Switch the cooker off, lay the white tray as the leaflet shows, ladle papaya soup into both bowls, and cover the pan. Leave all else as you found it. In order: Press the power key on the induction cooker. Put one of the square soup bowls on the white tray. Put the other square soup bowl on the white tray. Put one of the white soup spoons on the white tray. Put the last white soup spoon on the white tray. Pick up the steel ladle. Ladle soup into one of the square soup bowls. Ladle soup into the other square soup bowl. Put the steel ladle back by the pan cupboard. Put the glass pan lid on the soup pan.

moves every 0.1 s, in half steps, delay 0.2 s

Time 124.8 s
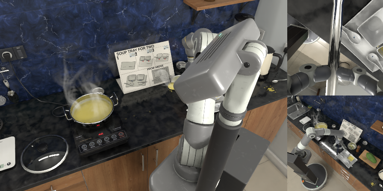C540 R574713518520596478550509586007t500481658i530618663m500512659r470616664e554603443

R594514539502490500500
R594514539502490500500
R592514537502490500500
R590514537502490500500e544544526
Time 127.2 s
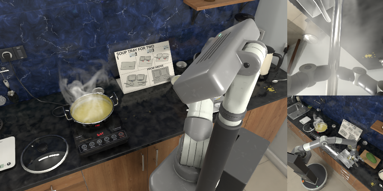C540 R639720550565574482526501597007t500481658i530618663m500512659r470616664e566642472

R458472508492500464500
R454476510490500464500
R454478512490500464500
R454482512490502466500
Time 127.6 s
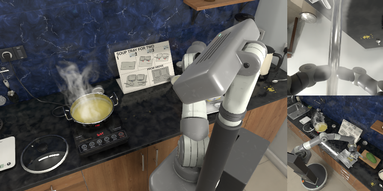C540 R632714551581556480525499597007t500481658i530618663m500512659r470616664e552643475

R454484512490502466500
R454488512490500466500
R460492508492500472500
R468496506494500478500
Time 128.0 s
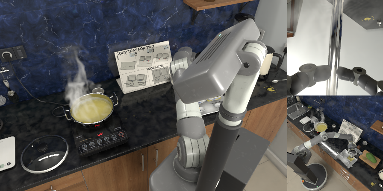C540 R621708554593529477525499597007t500481658i530618663m500512659r470616664e539653479

R482498504496500484500
R490498504496500490500
R494498500
hold
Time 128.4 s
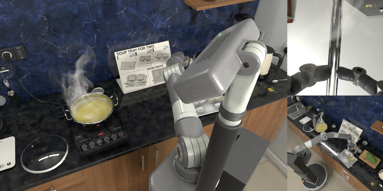C540 R615707555596513476524499597007t500481658i530618663m500512659r470616664e532662481

hold
hold
hold
hold
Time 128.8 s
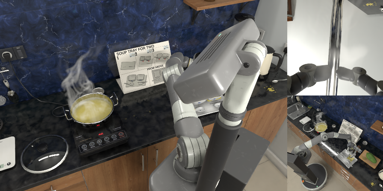C540 R615707555596512476524499597007t500481658i530618663m500512659r470616664e532664481

R512500498502502506500
R524500494504502516500e528466494
R544500488508500532500
R560504482512498544500
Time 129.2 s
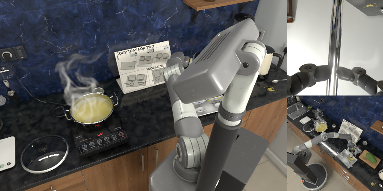C540 R616707555596516475525499597007t500481658i530618663m500512659r470616664e532663481

R568512481514500554500
R570522481516500562500
R570530483517500564500
R562534480518500562500
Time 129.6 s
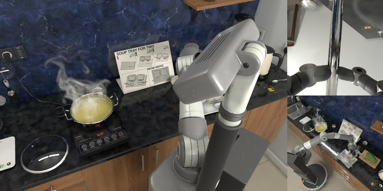C540 R629711552584549478525501597007t500482658i530618663m500512659r470616664e546648477

R536534480518502558500
R504528476514504554500
R460514468510508548500
R422502459506512542500
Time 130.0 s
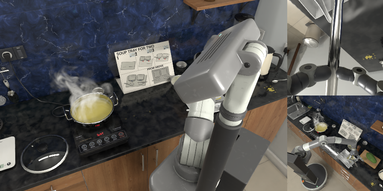C540 R639719548554582484526501596007t500482658i530618663m500512659r470616664e567638469

R394492453502514534500e502442460
R382486451500514524500e486436460
R376482449498514516500e468434460
R372482447498516508500e456436460
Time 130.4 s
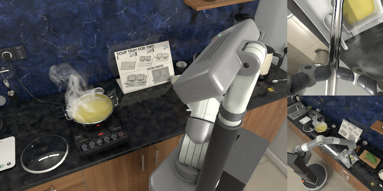C540 R621720539529594484534506594007t500482658i530618663m500512659r470616664e572627461

R372482445498516504500
R372480445498514504500
R372478445498514502500
R370478447498516502500
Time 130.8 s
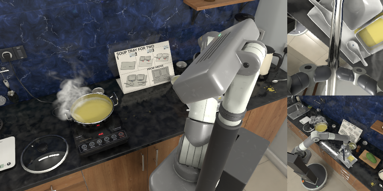C540 R594716527522596481543507590007t500482658i530618663m500512659r470616664e563612452

R370480447498516502500
R372480447498514502500e460470464
R370480447498514502500e464474466
R370480447498514500500e462476468
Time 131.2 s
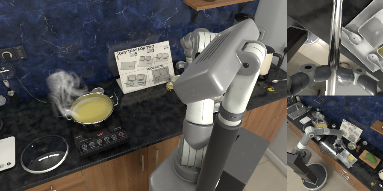C540 R566711515520596479553508585007t500482658i530618663m500512659r470616664e552602442

R370480449498514500500
R368480449498514502500
R370480449498514502500
R370480449498514502500
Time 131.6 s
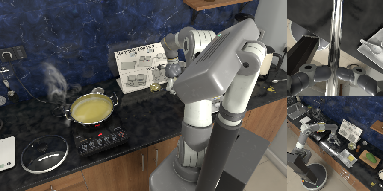C540 R537707504518596477561507579007t500482658i530618663m500512659r470616664e544596434

R370480449498514502500
R370480449500514500500
R370482449498516498500e470502496
R368484449498516498500
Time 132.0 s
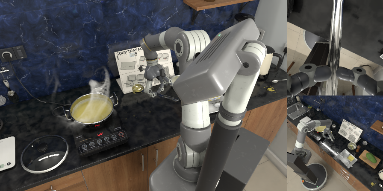C540 R512703494515596475568508572007t500482658i530618663m500512659r470616664e536594429

R370486451498514498500
R370486449498514496500
R372488449498514494500
R372490449496514494500
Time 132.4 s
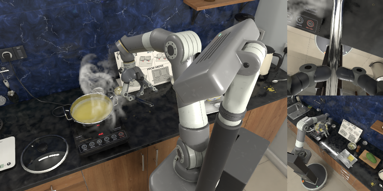C540 R480699481515595472578506563007t500482658i530618663m500512659r470616664e528595428

R372490451496514494500
R374492453496514494500e438536526
R386498459494514492500
R402508471492512492500
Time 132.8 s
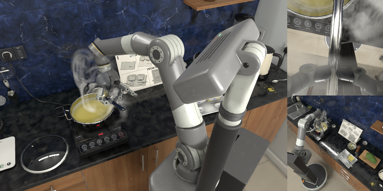C540 R452697469518593468584502554007t500482658i530618663m500512659r470616664e514600432

R422520483490508490500
R440530496488504488500
R458540508484502486500
R470548518482502484500
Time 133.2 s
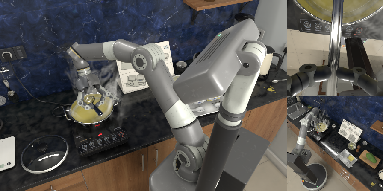C540 R432699463523589461588498547007t500482658i530618663m500512659r470616664e499612438

R476552522482500484500
R478552522482498484500
R482548518484500486500
R484546516488500490500
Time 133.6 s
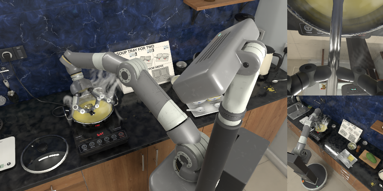C540 R425709467534579449588493547007t500482658i530618663m500511659r470616664e484633446

R490538512
R496530508500500500500
R500520506504500504500
R498516508506500506500
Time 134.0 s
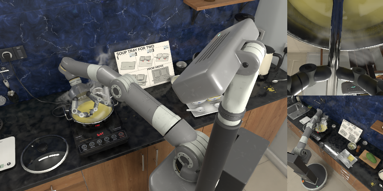C540 R422718470539573444587490548006t500482658i530618663m500511659r470616664e474655449

R494512510510500506500
R494510510512500508500
R496508508510500510500
R496508508510500510500
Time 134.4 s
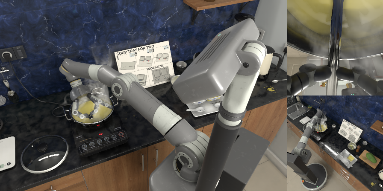C540 R421722471536577448587491548006t500482658i530618663m500511659r470616664e475653449

R496502508510500508500
R500492504508502508500
R504478502506502510500
R508470500506500510500e532452502
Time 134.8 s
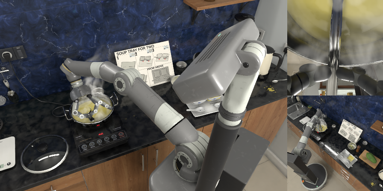C540 R421724473532582453588493548006t500482658i530618663m500511659r470616664e478647450

R508468498506500508500
R510468496506502508500
R512468492506502510500
R514468490508500512500
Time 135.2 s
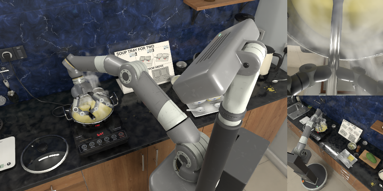C540 R422718473525586456588498547006t500482658i530618663m500511659r470616664e484637450

R516470486510500512500
R518474484510500512500
R518476482510500514500
R518476484512502514500
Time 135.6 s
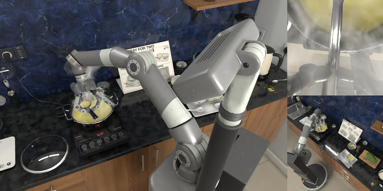C540 R425713471519590461589502546006t500482658i530618663m500511659r470616664e492625447

R518476486512502512500
R516478486510500510500
R510486492508500508500
R506492496
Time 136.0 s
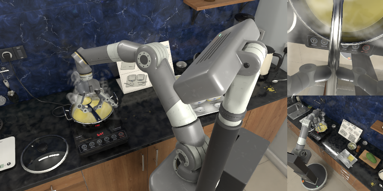C540 R429707467508595469589507546006t500482658i530618663m500511659r470616664e502612441

R502496498502500502500
hold
hold
R502498500
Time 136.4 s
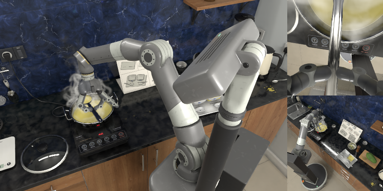C540 R430706466505596471588509546006t500482658i530618663m500511659r470616664e506608438

hold
hold
hold
hold
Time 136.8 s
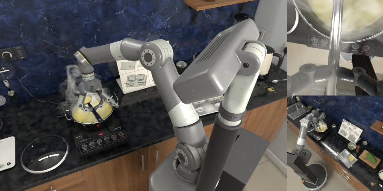C540 R430706466506596471588509546006t500482658i530618663m500511659r470616664e506607438

hold
R502498500
R506496500
R512494502
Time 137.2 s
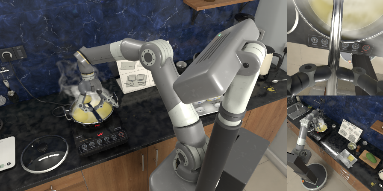C540 R430706466506596471588509546006t500482658i530618663m500511659r470616664e506607438

R518492502
R522490504
R526488504
R530488504
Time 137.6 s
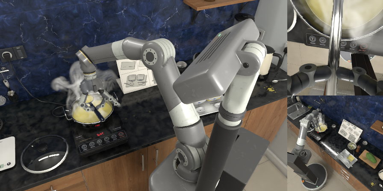C540 R433705466505596471588509546006t500482658i530618663m500511659r470616664e508606437

R534488504
R536486506e526486494
R540488506500498500500
R546490510500494500500
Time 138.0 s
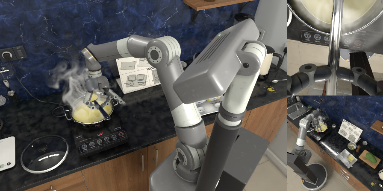C540 R440702467505596471588509546006t500482658i530618663m500511659r470616664e512603435

R552490514502492500500
R562492520502490500500
R570494525500488500500
R580496529500484498500
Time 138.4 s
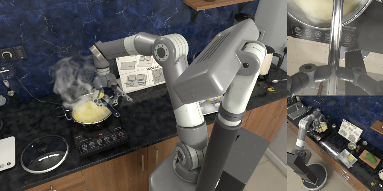C540 R450700470506596472586509550006t500482658i530618663m500511659r470616664e518600433

R584498533500482498500
R588498535500482500500
R590498539500480500500
R590500539502480500500e532494500
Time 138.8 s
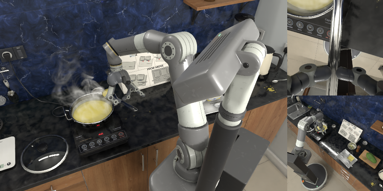C540 R468700477510596473579509560006t500482658i530618663m500511659r470616664e525597431

R590502539502480498500
R590504541500480498500
R590504541500480500500
R590508541500482500500
